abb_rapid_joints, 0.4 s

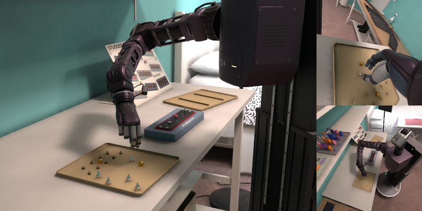R joints 68 63 -98 119 94 -41 -44, 353 -129 63, -1 0 -100, 1 100 0, 20, tips 12 23 104, 20 56 105, 5 56 105, -8 33 55, -18 33 50. Torso joints 692. Base. Camera 625 892 475, -31 -91 -27, -95 32 0
MoveAbsJ [68.2,62.7,-98.4,118.6,93.6,-41.3,-44.2], vmax, fine, tool0;
g_MoveTo 20.3;
Set_thumb [12.3,22.8,104.0];
Set_index [20.2,55.7,105.4];
Set_middle [5.3,55.8,105.0];
Set_ring [-8.5,33.2,55.4];
Set_little [-18.2,32.7,49.6];
Set_torso [691.9];
Set_base [0.0,0.0,0.0];

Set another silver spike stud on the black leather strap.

MoveAbsJ [66.0,59.8,-98.7,115.2,92.5,-39.4,-44.9], vmax, fine, tool0;
g_MoveTo 20.5;
Set_thumb [12.5,23.5,104.0];
Set_index [20.2,55.3,105.4];
Set_middle [5.3,55.4,105.0];
Set_ring [-8.5,33.3,55.5];
Set_little [-17.8,32.9,49.5];
